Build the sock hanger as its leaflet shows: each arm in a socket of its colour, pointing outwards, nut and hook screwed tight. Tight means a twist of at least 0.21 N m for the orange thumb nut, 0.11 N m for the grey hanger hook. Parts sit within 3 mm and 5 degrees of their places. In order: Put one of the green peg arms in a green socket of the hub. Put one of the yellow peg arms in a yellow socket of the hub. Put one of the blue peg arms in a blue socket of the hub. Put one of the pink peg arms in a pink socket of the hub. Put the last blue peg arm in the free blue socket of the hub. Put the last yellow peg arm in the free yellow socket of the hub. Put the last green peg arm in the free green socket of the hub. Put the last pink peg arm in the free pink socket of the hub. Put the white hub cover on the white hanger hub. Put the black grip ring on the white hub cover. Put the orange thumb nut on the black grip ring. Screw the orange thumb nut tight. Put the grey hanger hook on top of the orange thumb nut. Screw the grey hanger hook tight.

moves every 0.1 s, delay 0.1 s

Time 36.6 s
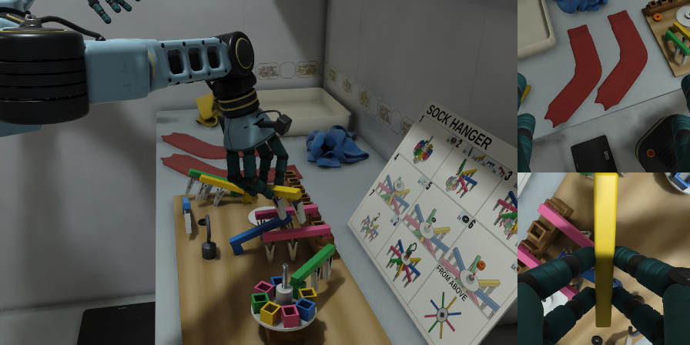C524 R506590429528596498447514417007t519489630i519512631m481511630r481488630e441528372 L418533564568573497485509402112t519566631i519434631m481434631r481566631e332542599

R549506429485452513500
R548515431489453520500
R542524439494458522500
R533533451499466520500
R522536466502476515500
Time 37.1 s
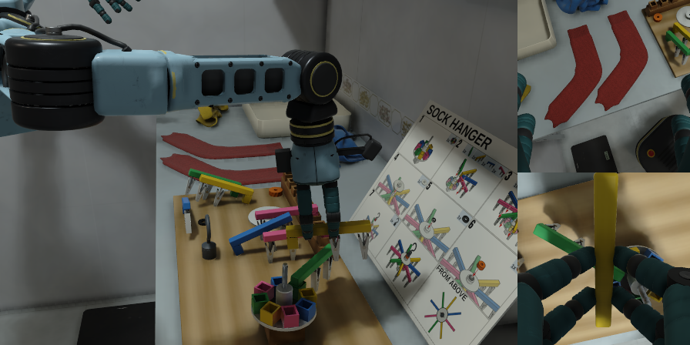C524 R524596402506600497504497400007t519489630i519512631m481511630r481488630e449533377 L418533564568573497485509402112t519566631i519434631m481434631r481566631e332542599

R511532481502485509500
R503523491
Rt500525485i500460469m500461470
hold
hold
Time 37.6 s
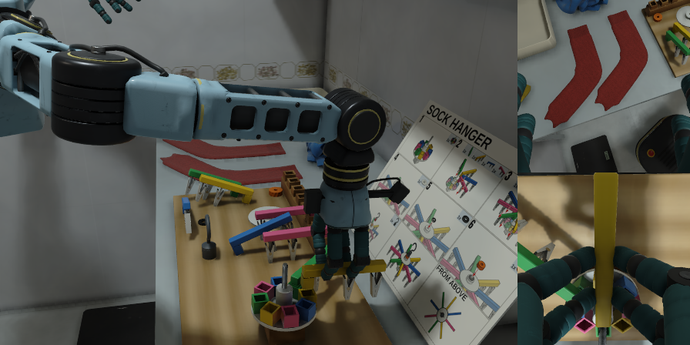C524 R527605397498600499517500401007t519489630i519512630m481511630r481488630e454537380 L418533564568573497485509402112t519566631i519434631m481434631r481566631e332542599

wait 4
R499499501
hold
hold
hold
R499501501500499499500
R500504502499498499500
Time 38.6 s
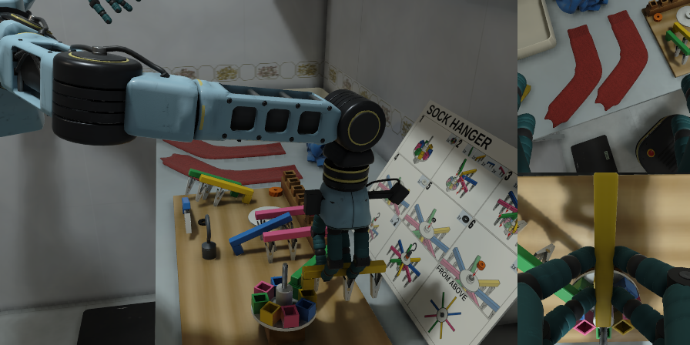C524 R527605398498600499517499402007t519489630i519512630m481511630r481488630e454537381 L418533564568573497485509402112t519566631i519434631m481434631r481566631e332542599

R500507502
R500510502499498500500
R499512501
R498514500
R498514500
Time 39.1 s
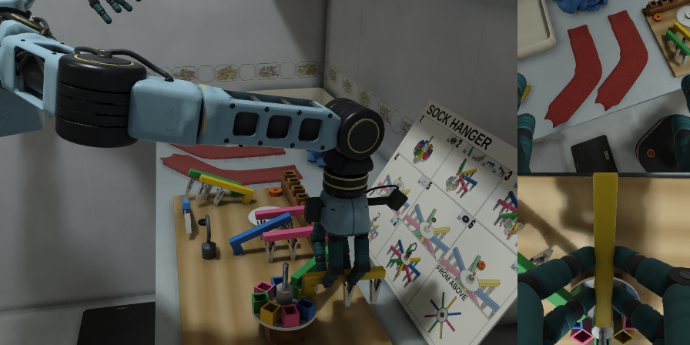C524 R527609398498600498520498402007t519489630i519512630m481511630r481488630e455538381 L418533564568573497485509402112t519566631i519434631m481434631r481566631e332542599

R498512500
R499508500
hold
Rt500525486r500537474
hold
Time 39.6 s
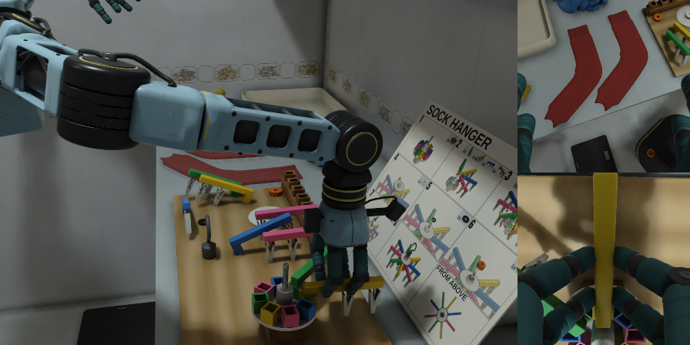C524 R527612398498600498520498402007t519489630i519512630m481511630r481488630e456539382 L418533564568573497485509402112t519566631i519434631m481434631r481566631e332542599

hold
Rt500513494i500477488m500478488r500521490
Rt500500499i500501500m500501500r500501500
Rt500498500i500502500m500502500r500498500
Rt500496500i500504500m500504500r500496500
Rt500495500i500505500m500506500r500494500
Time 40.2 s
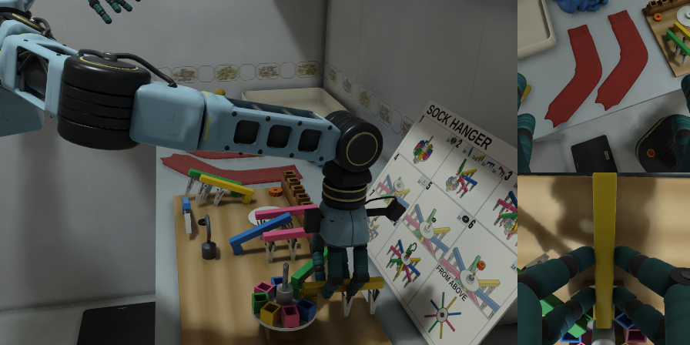C524 R527613398498600498520498402012t519487630i519515631m481514631r481486630e456539382 L418533564568573497485509402112t519566631i519434631m481434631r481566631e332542599

Rt500494501i500506500m500507500r500493501
Ri500504500m500505500r500496501
Rm500502500
R499496501
R499490501
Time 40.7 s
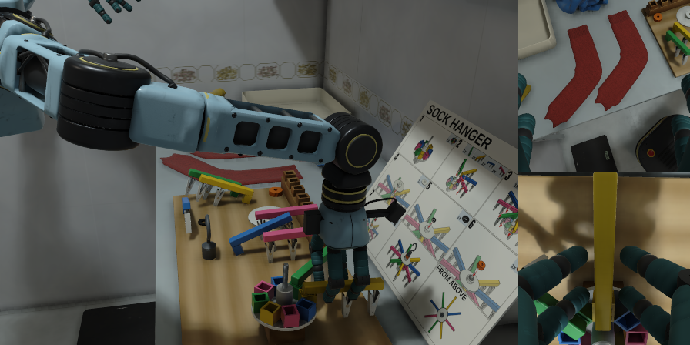C524 R527613398498600498520498402023t519480631i519520631m481520631r481480631e456539382 L418533564568573497485509402112t519566631i519434631m481434631r481566631e332542599

R497481503500501499500
R493471507499504497500
R485465516498509494500
R474465529497516489500
R463471543499523485500
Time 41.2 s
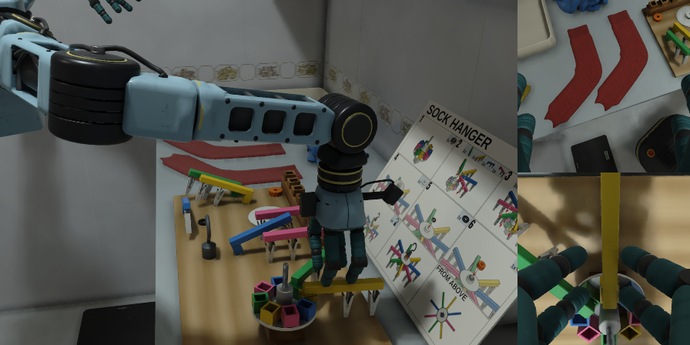C524 R525604401503600496514496401024t519480631i519520631m481520631r481480631e451534378 L418533564568573497485509402112t519566631i519434631m481434631r481566631e332542599

R453479554502529482500e468480481
R447487561507532482500e472485485
R445493564511534484500e479491489
R444497565515534488500
R445499566517534493500
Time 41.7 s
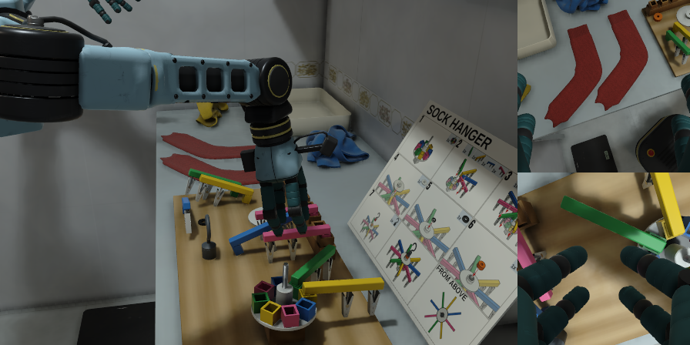C524 R507597423525597495473502404024t519480631i519520631m481520631r481480631e441528372 L418533564568573497485509402112t519566631i519434631m481434631r481566631e332542599

R445500565517534499500
R446502566515534504500
R446504565510535507500
R447506566504536510500
R447508566496537511500
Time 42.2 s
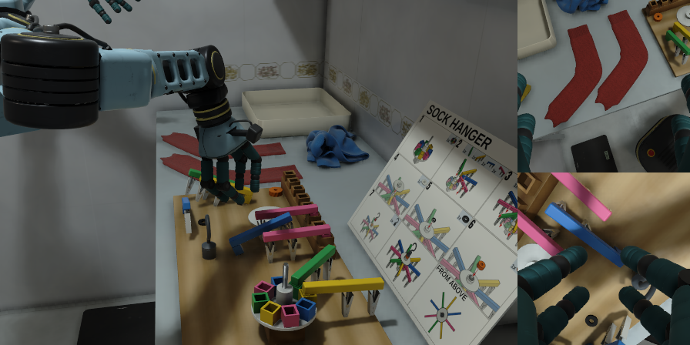C524 R486597450524597501432518429024t519480631i519520631m481520631r481480631e452535379 L418533564568573497485509402112t519566631i519434631m481434631r481566631e332542599

R448510566489537510500e569554590
R450514564483535507500e560549605
R454518559479532502500e546534611
R461520548480525499500e530516598
R471518534484518497500e517503574
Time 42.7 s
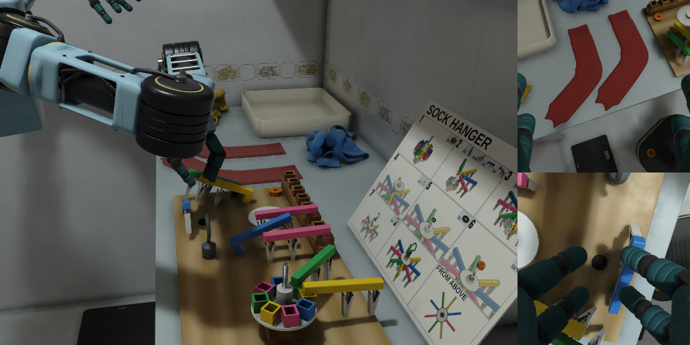C524 R467603475508597475405500469024t519480631i519520631m481520631r481480631e475552417 L418533565568573497485509402112t519566631i519434631m481434631r481566631e332542599

R482514520490511497500e508499547
Re503498525
hold
R499501500
hold
